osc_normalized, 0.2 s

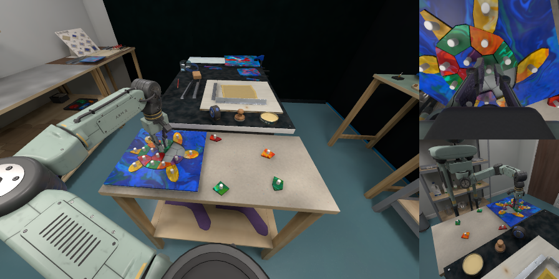R 692 253 40, 0 0 -100, 83 -56 0, 20. Base. Camera 239 7 495, 74 6 -67, 9 -100 0

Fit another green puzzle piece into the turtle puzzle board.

[0.000, 0.000, 0.032, 0.000, 0.000, 0.000, 0.67, 0.000, 0.000, 0.000]
